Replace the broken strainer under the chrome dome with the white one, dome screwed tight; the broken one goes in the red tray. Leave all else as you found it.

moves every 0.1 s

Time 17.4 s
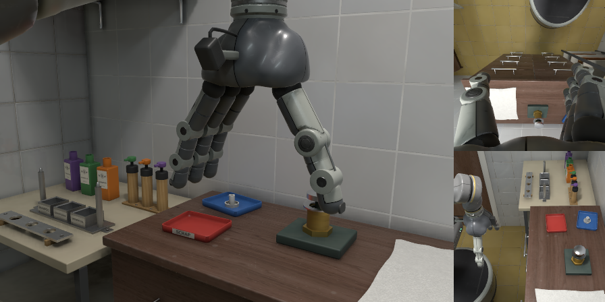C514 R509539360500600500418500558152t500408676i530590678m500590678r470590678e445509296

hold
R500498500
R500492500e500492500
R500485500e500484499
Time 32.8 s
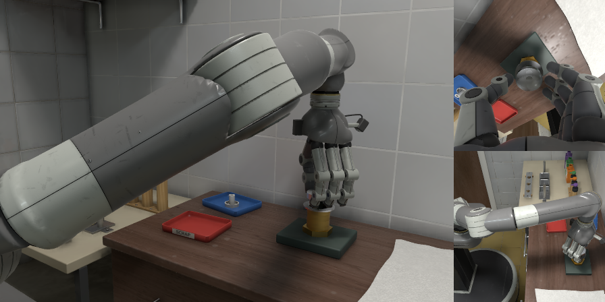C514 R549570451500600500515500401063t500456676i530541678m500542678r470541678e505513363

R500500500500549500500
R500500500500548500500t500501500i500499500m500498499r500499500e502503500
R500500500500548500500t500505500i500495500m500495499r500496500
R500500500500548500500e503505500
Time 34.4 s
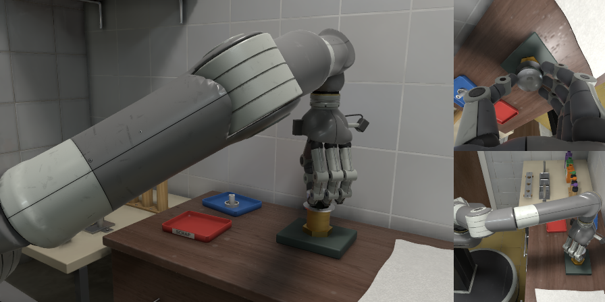C514 R549570451500600500532500405048t500463675i530531677m500535678r470532677e506513363

R500499499500451500500i500499500
R500499499500451500500m500494500e499499500
R500499499500451500500
R500499499500451500500t500507499i500499500m500493499r500499500e500499499
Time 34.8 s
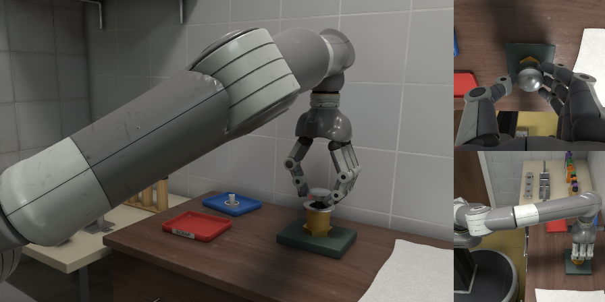C514 R549570451500600500588500452048t500464676i530530677m500535678r470531677e505512363

R500499499500452500500
R500500499500452500500i500499500r500498500
R500499499500451500500i500499500e499500500
R500499500500451500500
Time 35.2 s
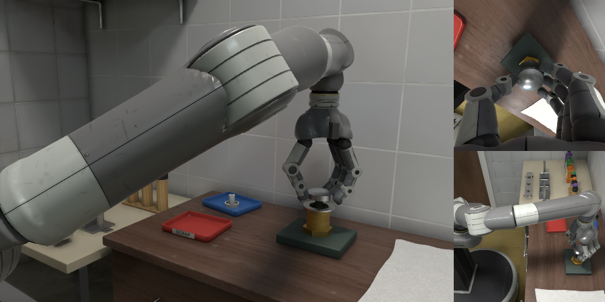C514 R549570451500600500597500525048t500465676i530529677m500536678r470530677e505511363

R501500500500452500500t500506499
R500499500500452500500t500505499r500501500e500500500
R501499500500452500500i500501500m500494499
R500499500500451500500t500504499
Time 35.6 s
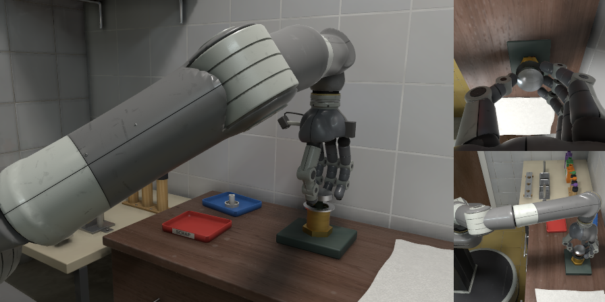C514 R549570451500600500554500584048t500464676i530529677m500536678r470530677e504511363

R500499501500451500500e500499501
R500500501500452500500m500493499
R500500500500452500500t500505499e500500501
R499499500500453500500t500507498i500499500
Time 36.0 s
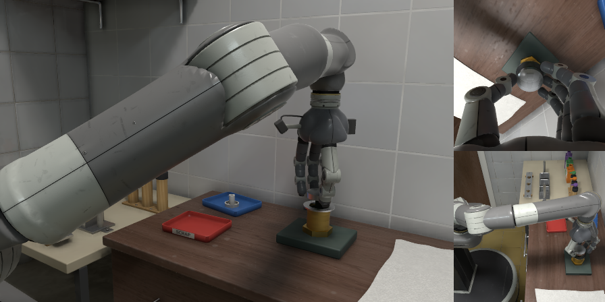C514 R549570451500600500483500598048t500464676i530530677m500535678r470530677e504510363

R500499501500454500500e500500501
R499499501500454500500r500499500
R499500500500453500500m500493498e500500501
R499499501500453500500
